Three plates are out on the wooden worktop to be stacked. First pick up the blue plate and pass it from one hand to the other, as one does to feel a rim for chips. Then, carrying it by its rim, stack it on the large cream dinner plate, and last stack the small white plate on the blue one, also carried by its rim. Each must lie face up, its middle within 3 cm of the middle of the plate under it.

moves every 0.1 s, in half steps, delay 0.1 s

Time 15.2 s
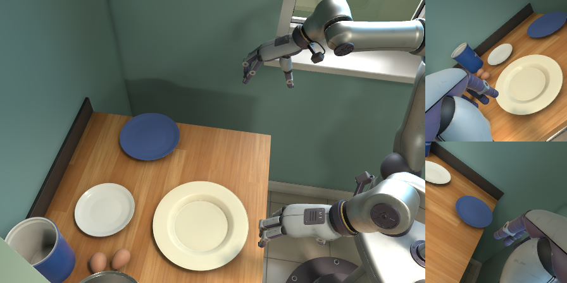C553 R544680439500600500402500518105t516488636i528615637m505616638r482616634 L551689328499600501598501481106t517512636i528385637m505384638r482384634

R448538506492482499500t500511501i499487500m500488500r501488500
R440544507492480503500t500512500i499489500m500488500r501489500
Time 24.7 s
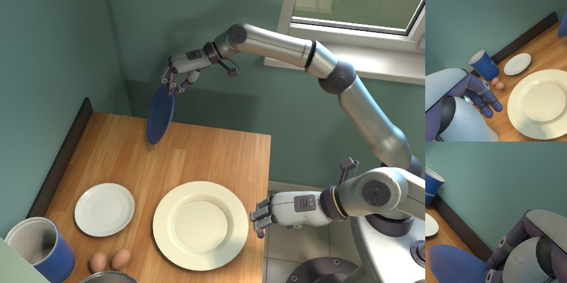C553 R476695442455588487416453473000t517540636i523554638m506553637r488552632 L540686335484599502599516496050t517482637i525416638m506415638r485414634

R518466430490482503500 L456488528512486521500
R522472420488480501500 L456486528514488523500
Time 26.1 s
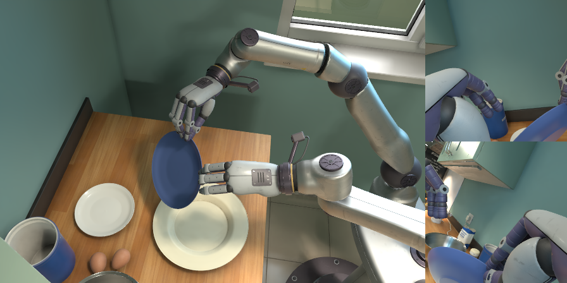C553 R490678386471579446437441449000t517540636i523553638m506553637r488552633 L507675356441574533581551529050t517482637i525416638m505415638r485414634

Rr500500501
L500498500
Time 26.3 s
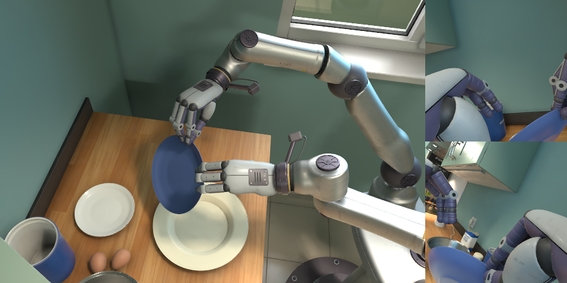C553 R490678383472578444438441448000t517540636i523553638m505553637r488552633 L506674357441573535580551530050t517482637i525416638m506415638r485414634

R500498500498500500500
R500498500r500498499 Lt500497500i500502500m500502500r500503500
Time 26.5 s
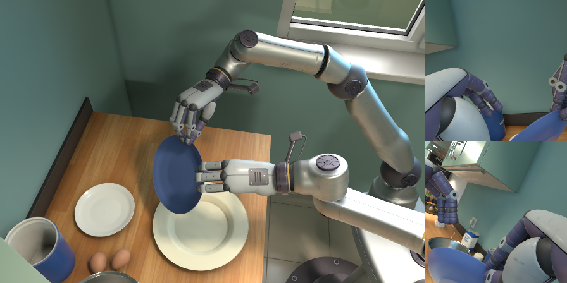C553 R490678383472578444438441448000t517540636i523553638m505553637r488552634 L506674357440572535580551531050t517482637i525416638m505415638r485414634

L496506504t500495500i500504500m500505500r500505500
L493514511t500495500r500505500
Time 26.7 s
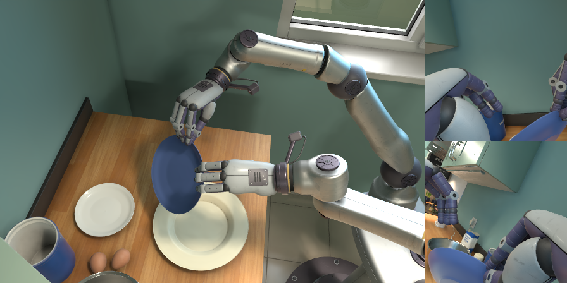C553 R490677383472578444438441448000t517540636i523553638m506552637r488552634 L506674357440572535580551531049t517481637i525416638m506415638r485415634

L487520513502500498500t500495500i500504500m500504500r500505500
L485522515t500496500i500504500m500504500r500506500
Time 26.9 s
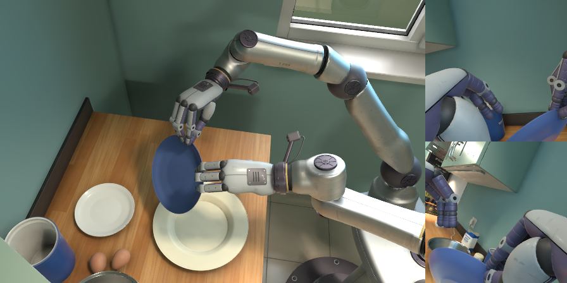C553 R490678383472578444438441448000t517540636i523553638m505552637r488552633 L505675358440572535580551531042t517478637i525419638m505419638r485418634

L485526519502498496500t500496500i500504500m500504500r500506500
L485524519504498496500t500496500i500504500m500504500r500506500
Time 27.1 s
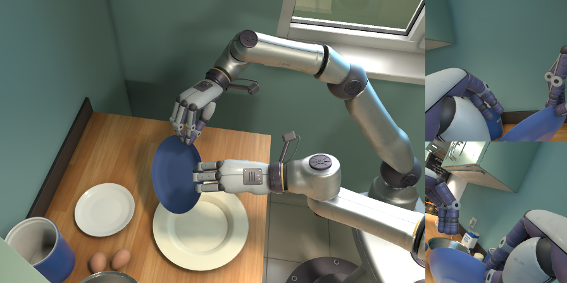C553 R490678383472578444438441448000t517540636i523553638m506552637r488552633 L503678359441573536581550531038t517475637i525421638m506421638r486421634

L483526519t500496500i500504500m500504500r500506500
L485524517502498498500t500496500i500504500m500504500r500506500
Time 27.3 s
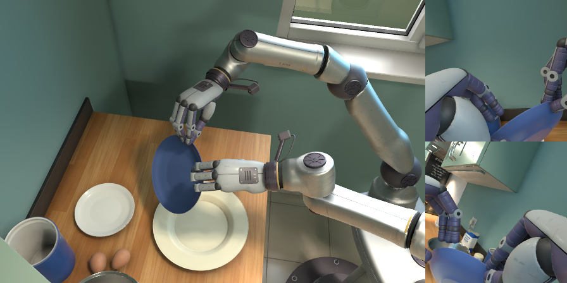C553 R490678383472578444438441448000t517540636i523553638m506552637r488552633 L502681362442573536581548532033t517473637i525423638m505423638r486425634

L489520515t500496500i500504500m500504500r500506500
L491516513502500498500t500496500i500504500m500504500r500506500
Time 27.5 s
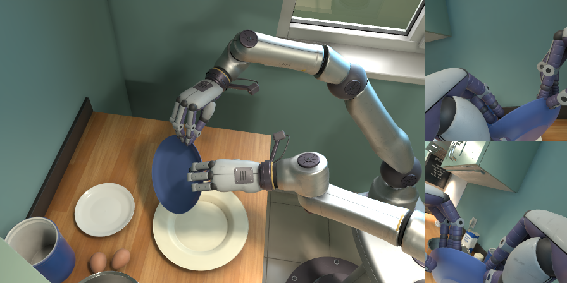C553 R490678383472578444438441448000t517540636i523553638m506552637r488552633 L500683363443573536582548533028t517471637i525426638m505426638r486429634

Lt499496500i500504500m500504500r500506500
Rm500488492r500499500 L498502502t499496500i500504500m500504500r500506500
